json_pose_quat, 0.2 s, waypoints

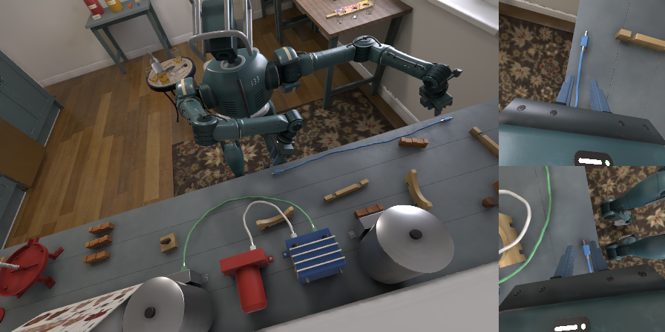R 346 47 114, 0 -43 -90, -100 -1 0, 29. L 348 735 117, 0 42 -91, 100 -1 0, 29. Base. Camera 883 -41 880, -58 -2 -82, 23 96 -19
{"right": {"position": [0.346, 0.047, 0.114], "rotation": [0.155, 0.693, -0.687, 0.157], "gripper": 0.029}, "left": {"position": [0.348, 0.735, 0.117], "rotation": [0.153, -0.692, -0.688, -0.152], "gripper": 0.029}, "base": [0.000, 0.000, 0.000]}

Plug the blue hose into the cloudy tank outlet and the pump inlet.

{"right": {"position": [0.347, 0.047, 0.114], "rotation": [0.154, 0.697, -0.683, 0.157]}, "left": {"position": [0.347, 0.735, 0.117], "rotation": [0.155, -0.697, -0.683, -0.152]}, "base": [0.001, 0.047, 0.001]}
